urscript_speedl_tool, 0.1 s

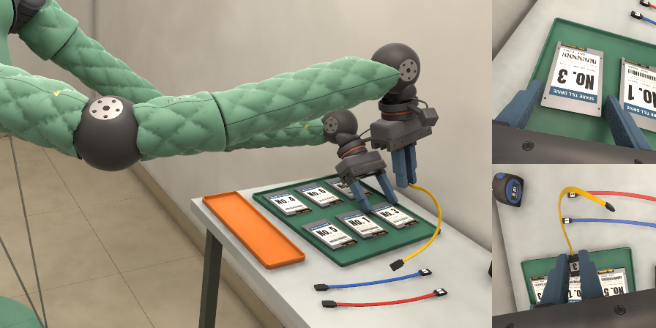R 346 481 1030, 27 95 -13, -79 15 -59, 13. L 372 651 1250, 46 62 -64, -81 0 -59, 76. Camera 671, 4 42 91, 100 -10 0

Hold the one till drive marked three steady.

speedl(in_tool([0.000, 0.000, 0.000, 0.00, 0.00, 0.00]), a=5) # right
rq_move(255) # right
speedl(in_tool([0.000, 0.000, 0.000, 0.00, 0.00, 0.00]), a=5) # left
rq_move(79) # left
